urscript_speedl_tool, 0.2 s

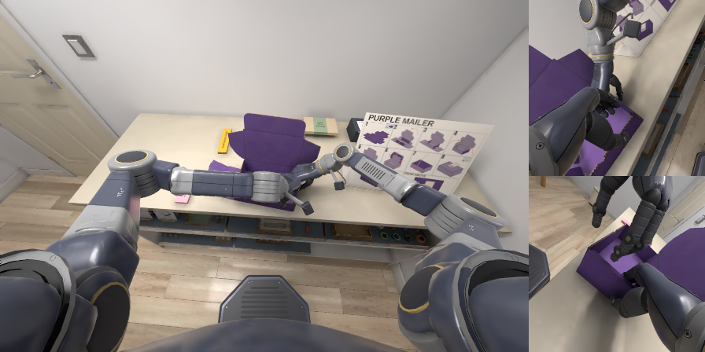R 137 624 387, -10 100 0, -99 -10 6, 4, tips 16 44 121, 20 63 126, 5 62 126, -12 60 120, -28 60 109. L 85 551 302, 1 100 0, -59 1 -81, 51, tips 15 -17 124, 22 -90 127, 4 -77 125, -12 -77 122, -28 -79 109. Base. Head 0 54. Camera 652, 0 81 59, 100 0 0

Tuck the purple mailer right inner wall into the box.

speedl(in_tool([-0.017, -0.019, -0.003, 0.00, 0.02, -0.14]), a=5) # right
rq_move(255) # right
set_thumb([0.000, 0.000, 0.000]) # right
set_index([0.000, 0.000, 0.000]) # right
set_middle([0.000, 0.000, 0.000]) # right
set_ring([0.000, 0.000, 0.000]) # right
set_little([0.000, 0.000, 0.000]) # right
speedl(in_tool([-0.157, 0.054, -0.054, 0.20, 0.02, 0.29]), a=5) # left
rq_move(145) # left
set_thumb([0.000, -0.013, 0.000]) # left
set_index([-0.001, 0.004, -0.005]) # left
set_middle([0.000, 0.013, 0.000]) # left
set_ring([0.000, 0.013, 0.000]) # left
set_little([0.000, 0.013, 0.000]) # left
set_base([0.000, 0.000, 0.00])
set_head([0.00, 0.00])
